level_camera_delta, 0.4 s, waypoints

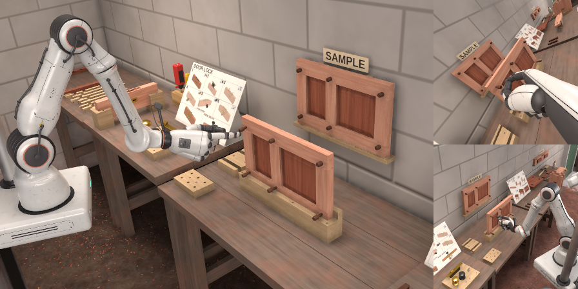R -82 776 1597, 53 29 80, 81 11 -57, 0, tips 46 111 134, 41 156 172, 8 57 91, -14 54 83, -31 53 77. Base. Camera 1044, -5 46 89, 99 10 0

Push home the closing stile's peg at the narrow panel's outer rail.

R507501532500499500500t501500500i500500500m500500500r500500500l501500500 B500500500
